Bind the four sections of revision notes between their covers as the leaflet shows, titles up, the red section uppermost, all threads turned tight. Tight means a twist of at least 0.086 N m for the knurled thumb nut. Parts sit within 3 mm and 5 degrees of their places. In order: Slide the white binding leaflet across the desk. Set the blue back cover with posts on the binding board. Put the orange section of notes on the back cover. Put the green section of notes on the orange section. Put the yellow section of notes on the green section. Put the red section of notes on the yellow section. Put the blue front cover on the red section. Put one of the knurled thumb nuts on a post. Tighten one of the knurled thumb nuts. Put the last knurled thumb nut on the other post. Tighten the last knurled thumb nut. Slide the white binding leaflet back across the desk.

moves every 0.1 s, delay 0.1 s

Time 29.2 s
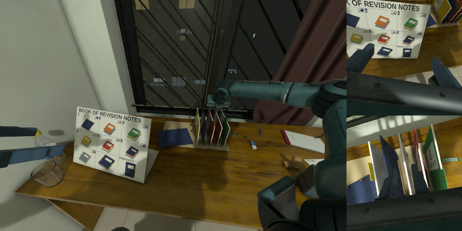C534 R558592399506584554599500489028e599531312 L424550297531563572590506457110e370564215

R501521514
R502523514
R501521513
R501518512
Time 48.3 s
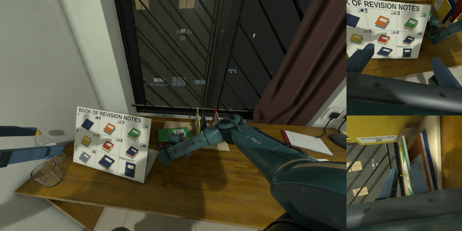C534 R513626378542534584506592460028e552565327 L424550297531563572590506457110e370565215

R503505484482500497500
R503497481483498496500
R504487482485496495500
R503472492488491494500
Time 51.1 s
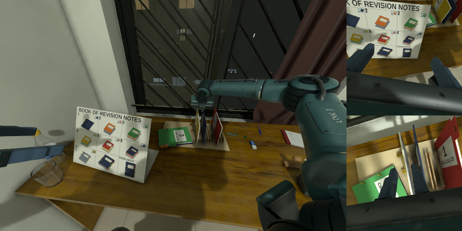C534 R537591401506584554599500489028e587530320 L424549297531563572590506457110e370564215

R501505503
R502510507501500500500
R502517511
R502521513
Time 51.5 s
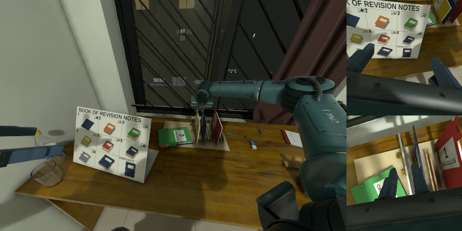C534 R538595403506584554599500489028e586532321 L424549297531563572590506457110e370564215

R502522514
R502520513
R502517511
R501513508
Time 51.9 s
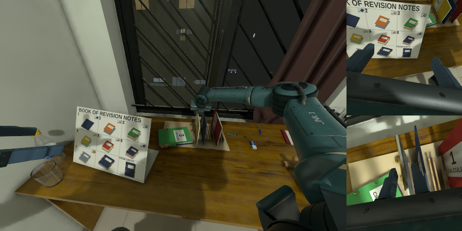C534 R539603409506584554599500489028e582536323 L424549297531563572590506457110e370564215

R500506504
R500502501
hold
R501500500500500499473
hold
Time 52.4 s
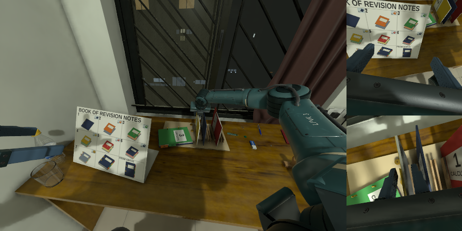C534 R539605410506584554599500489028e581537324 L424549297531563572590506457110e370564215

hold
hold
hold
hold
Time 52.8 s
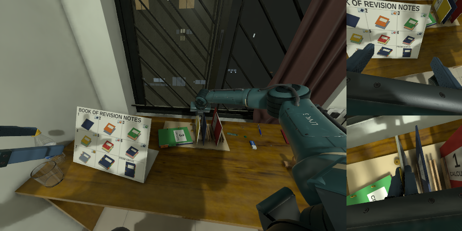C534 R539605410507584554599499489005e581537324 L424549297531563572590506457110e370564215

hold
hold
R500492500
R500483500
R500470500
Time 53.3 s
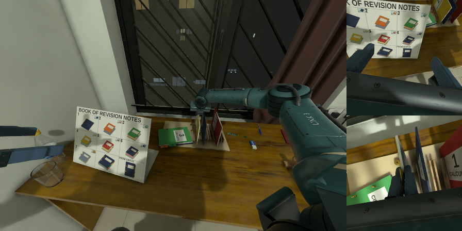C534 R539602410507584554599499489005e581536324 L424549297531563572590506457110e370564215

R499462499501501501500e505485496
R497463497503504504500e508485494
R496469494506507507500e511488493
R494479492508510509500e513494492
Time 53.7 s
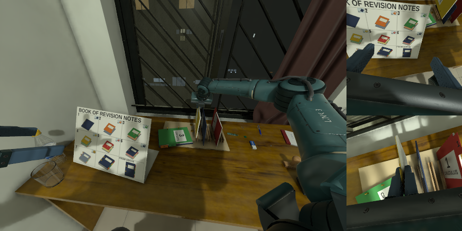C534 R538587409505581558599505484005e585531321 L424550297531563572590506457110e370564214

R493487491510511510500e512498493
R491492491510511511500e510499494
R491494490510511511500e509501495
R491496489510511511500
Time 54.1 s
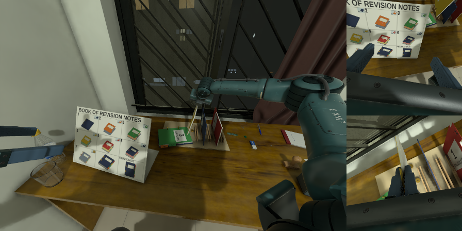C534 R534583405504572569592524470005e589530319 L424549297531563572590506457110e370564215

R490498489509512510500
R489499489509512510500
R488501488510512510500
R489504488510512511500
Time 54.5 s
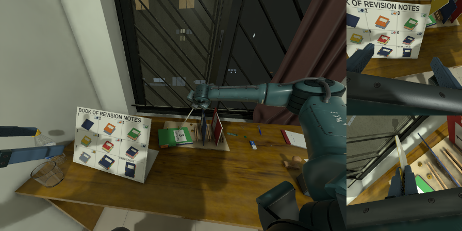C534 R530582400506562578581542460005e590533319 L424550297531563572590506457110e370564215

R488505488510511511500
R488507488510511511500
R487508488510512511500
R488510488510512510500
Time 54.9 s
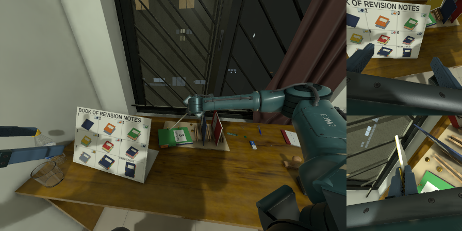C534 R525585395511551585565561455005e586537321 L424550297531563572590506457110e370564215

R488513488510511510500
R488516488510511511500
R489517489510512511500
R489518489510512511500
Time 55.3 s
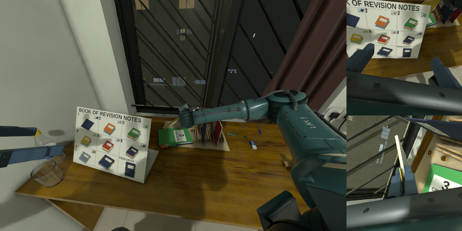C534 R520592390519540589547576456005e579543325 L424550297531563572590506457110e370564215

R489520489510511511500e475518508
R490523489510511511500
R491525490510511510500
R492528491510512510500
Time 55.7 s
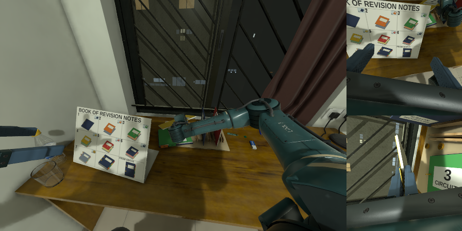C534 R516601385528531591526588462005e568553328 L424550297531563572590506457110e370564215

R492529491511512511500
R493529492510511510500
R495528492509509509500
R497524495506506507500
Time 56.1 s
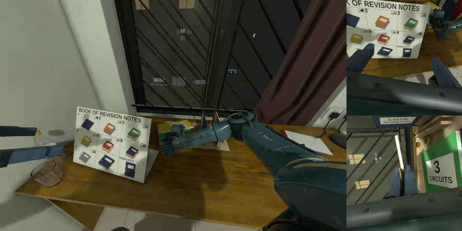C534 R513613382540523589507596473005e557565327 L424550297531563572590506457110e370564215

R498518497503503504500e489512497
R499509499e493504499
hold
R501500500500500500500
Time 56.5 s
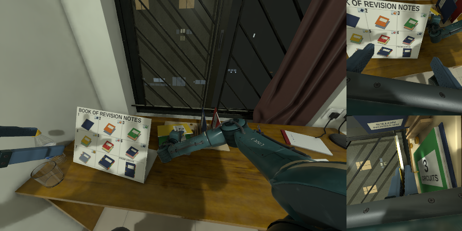C534 R512619381541522588503597475005e554569326 L424550297531563572590506457110e370564214

hold
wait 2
R500501500
R501503500501501500500
R501504500
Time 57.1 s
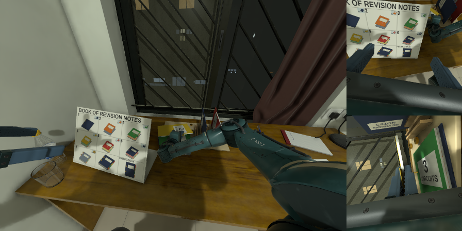C534 R513619381542522588503597475005e554569326 L424550297531563572590506457110e370564214

R500504500
R500504500
R500505499
R500506499
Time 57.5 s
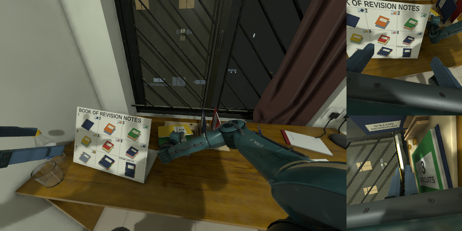C534 R513621381542521588503597475005e554570325 L424550297531563572590506457110e370564214

R500507500
R500508500
R500509500
hold
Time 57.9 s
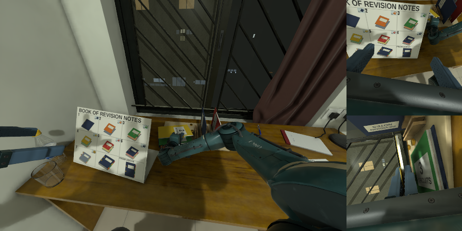C533 R513623381542519589503598478005e553572325 L424550297531563572590506457110e370564215

hold
hold
hold
hold
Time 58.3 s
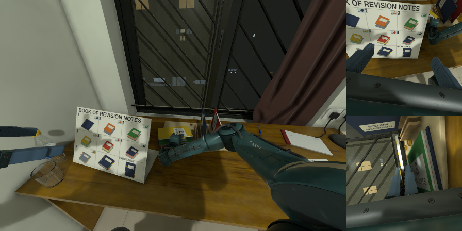C534 R513624381542521588503597475005e553572325 L424550297531563572590506457110e370564214

hold
R501499498497500499510
R501500496494500498523
R501502493489500498500
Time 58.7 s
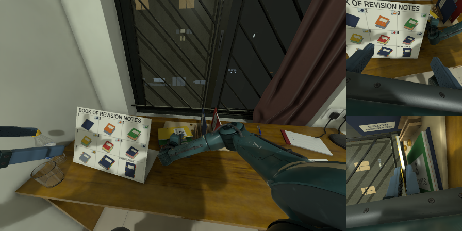C534 R513624380542524587505596471018e554572325 L424550297531563572590506457110e370564214

R501504490484500498500
R502505487482500498500
R502505484482500497500e507491503
R503497481483498496500
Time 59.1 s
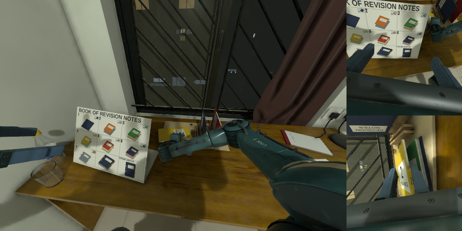C534 R514626375543544579508585448028e557568326 L424550297531563572590506457110e370564215

R505486481485496495500
R507471491488492494500
R509459501490487492500
R513455508491485491500
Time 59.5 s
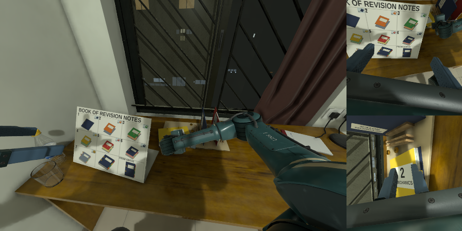C534 R517615370539554575523573435028e566559327 L424549297531563572590506457110e370564215

R517456510492485491500
R521459513492485492500e535466492
R525462515492485491500
R529465516491485491500
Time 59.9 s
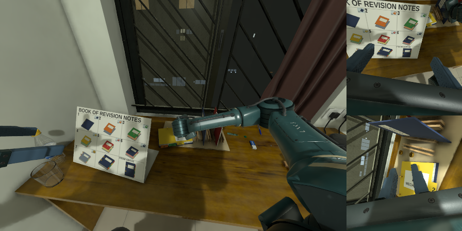C534 R525597376529559576547560435028e581545324 L424549297531563572590506457110e370564215

R532468517491485491500
R533473518491485492500
R534477518492485491500
R535480518492484491500
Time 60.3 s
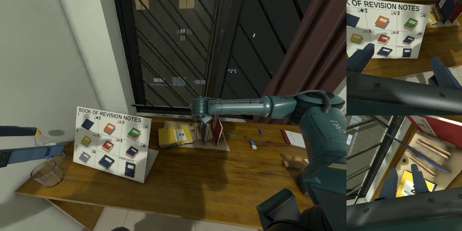C534 R539585383521565573568544441028e597539315 L424549297531563572590506457110e370564215

R534484518492484491500
R533488518491485491500
R532493517491485491500
R530498515492484491500
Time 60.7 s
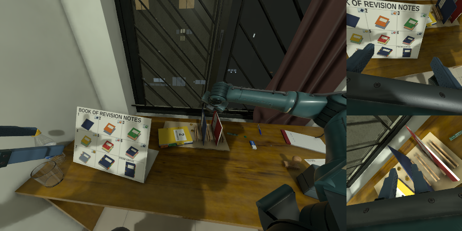C534 R553580391513573568584527454028e605538307 L424549297531563572590506457110e370564215

R528502513492484491500
R524508511492485491500
R520513509492485491500
R515518506491485491500
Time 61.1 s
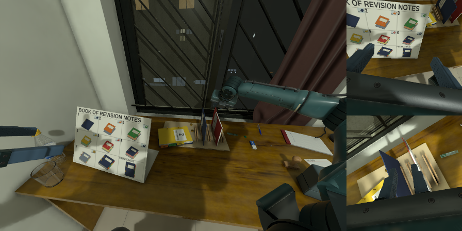C534 R564583396508579561595511472028e608538305 L424549297531563572590506457110e370564215

R511520504492486492500e497498503
R507517503494489494500
R504510502497493496500
R502505500498497498500
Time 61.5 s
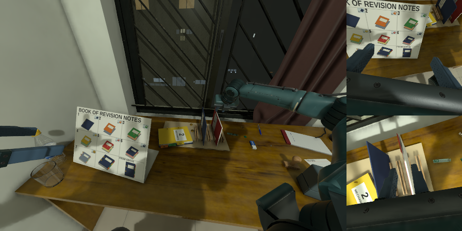C534 R567590397506584555599500488028e607538306 L424549297531563572590506457110e370564215

hold
R500500500
hold
R500501501
R500505503
R500511507
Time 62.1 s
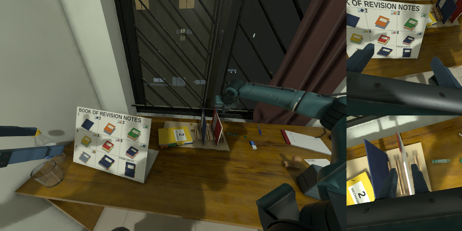C534 R568590398507584554599500488028e606538306 L424550297531563572590506457110e370564215

R500517511501499500500
R501521514
R502523515
R501521514
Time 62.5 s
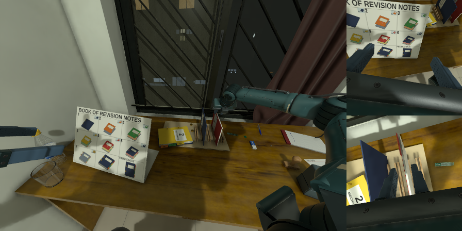C534 R568598403506584555599500489028e603540310 L424550297531563572590506457110e370564215

R501517511
R501512508
R501507505
hold
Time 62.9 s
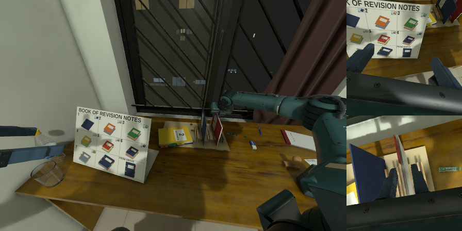C534 R568605407506584554599500489028e600542313 L424550297531563572590506457110e370564215

hold
R500500499500500500472
hold
hold
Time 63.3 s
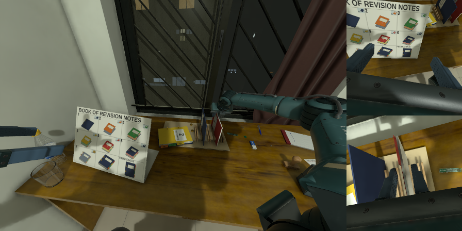C534 R568605407506584555599500489024e600542313 L424550297531563572590506457110e370564215

hold
hold
hold
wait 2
R500492500
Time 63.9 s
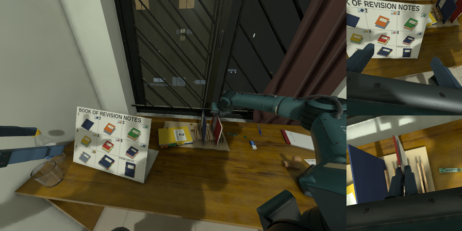C534 R568605407506584555599500489005e600542312 L424550297531563572590506457110e370564215

R500482500
R500468500
R499457500
R499449500e501484498
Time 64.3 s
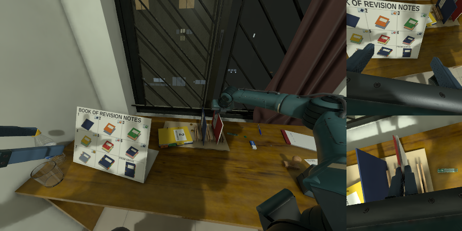C534 R568596407506584555599500489005e601539311 L424550297531563572590506457110e370564215

R500445500e500482498
R500445499501502501500
R499445498503504503500
R499450496506507506500
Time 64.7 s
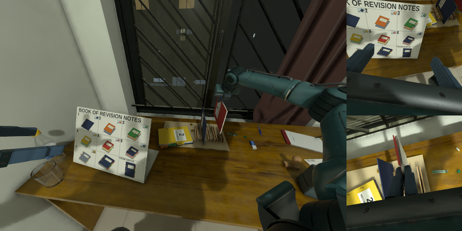C534 R568573407506583555599501487005e601532310 L424550297531563572590506457110e370564215

R498456494509510509500
R496464493510512511500
R493471492510512511500
R488481492511512511500
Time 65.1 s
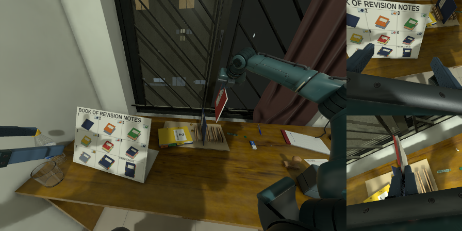C534 R567555404504576565595517474005e605531307 L424550297531563572590506457110e370564215

R483490491511512511500
R479500490510512511500
R477508490510512511500
R474515490510512511500e499501501
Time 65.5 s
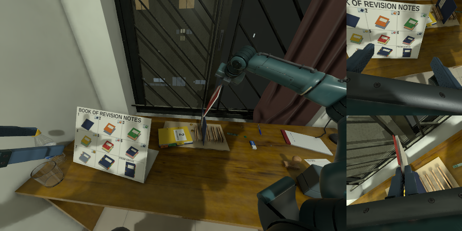C534 R559552400505565576585537462005e607533305 L424550297531563572590506457110e370564215

R471521489510512511500
R469526489510512511500
R469532489510512511500
R468536489510512511500
